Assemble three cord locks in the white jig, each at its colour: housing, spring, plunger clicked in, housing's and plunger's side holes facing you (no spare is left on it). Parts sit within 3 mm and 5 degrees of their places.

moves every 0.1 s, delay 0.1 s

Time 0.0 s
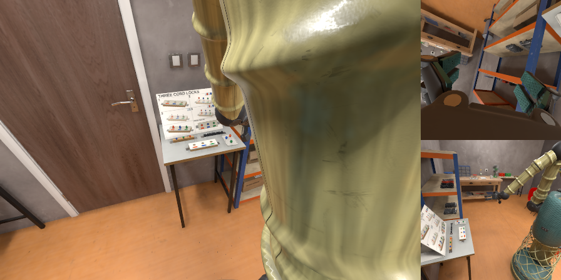C535 R553572388569545557437497578112e497456277

hold
B500500495
B500500484
B500500468
R502500499 B500500453
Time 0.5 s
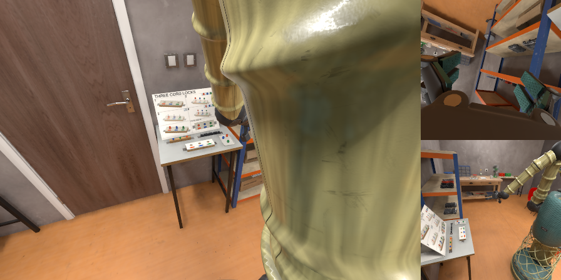C535 R553572388569545557437497578112e497456277

B500500442
R502500499 B500500435
B500500432
B500500432
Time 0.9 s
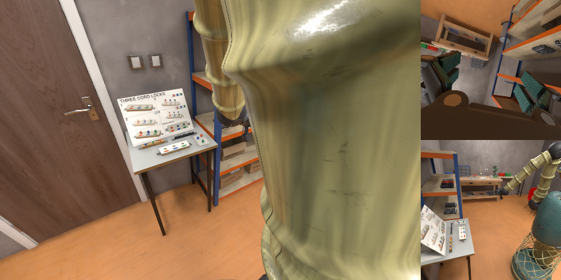C535 R553573387569545557437497578112e498456277

B500500437
B500500447
B500500460
R498499500 B500500474
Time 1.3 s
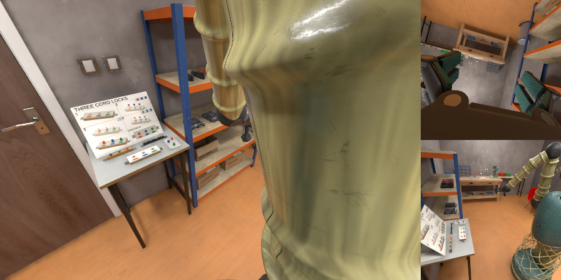C535 R553573387568545557437497577112e497456277

hold
R497500500
hold
hold
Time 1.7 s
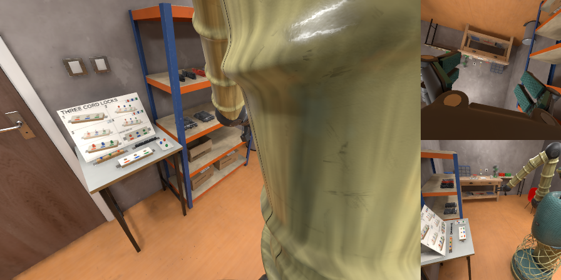C535 R553573387569545557437497577112e498456277

hold
R489504503500498502500
R476509507500495505500
R464513511500493508500
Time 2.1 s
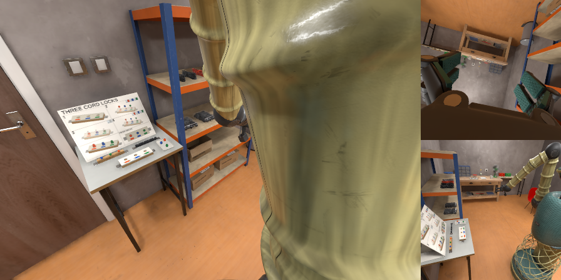C535 R549574389566546559435496576112e497456277

R457516513500491510500e508498507
R452518515499490512500e513497510
R450519516499490514500e515497513
R450518516499491516500
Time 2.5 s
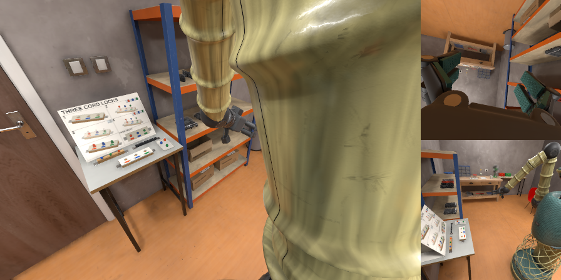C535 R530581394550556566428486567112e499456280

R451517516498491517500
R451517516497491519500
R451517516497492520500e535497531
R452516516496493521500
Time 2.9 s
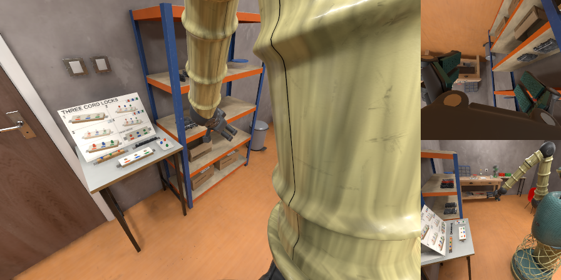C535 R509589402526568569426468559112e506455288

R453515517495493522500
R453515516494493522500
R455515516493494521500
R456515517493495520500
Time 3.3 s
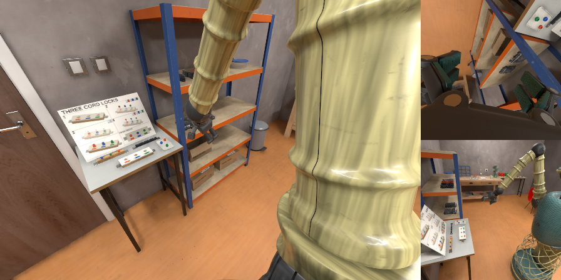C535 R488596408498577564433451556112e522456305

R457514516493495520500
R459514515493495521500
R461514516492495521500
R463514516492495520500
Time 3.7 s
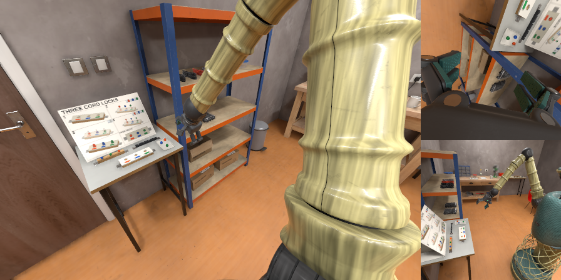C535 R469603415471579554446440559112e542465329

R463513514493495520500
R466512514493496521500e558559557
R471511514492497521500e553564552
R471511513492497521500e553572550
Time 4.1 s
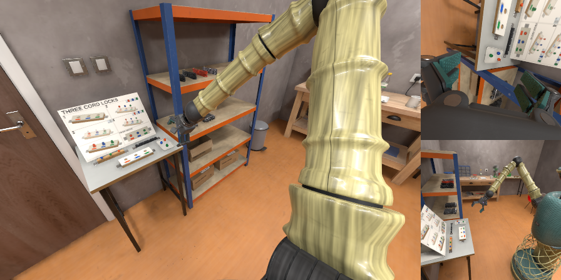C535 R454609421446573543461434563112e562484352

R473511513491499521500e550579546
R477510512491501520500e544578538
R481509511492502518500e536575531
R483507509492503517500e531572525
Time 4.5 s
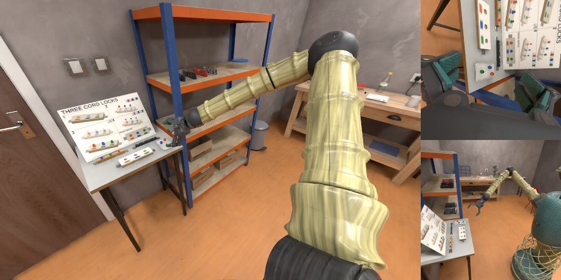C535 R442614426427560534479434572112e579514371

R486506508493504515500e525566519
R488506508493505514500
R488505507492506513500e516556512
R489505507492508512500e509550510
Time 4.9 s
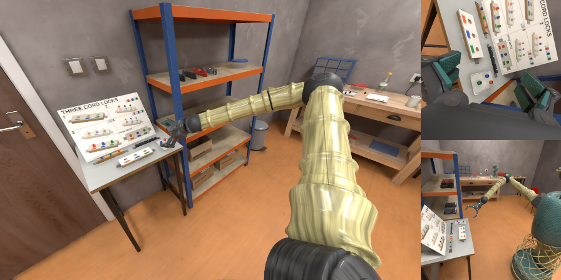C535 R436617430419548533498441581112e588540380

R489505506492510511500e504546509
R489505506491512511500e501543508
R490504506490514510500
R491504505489516508500
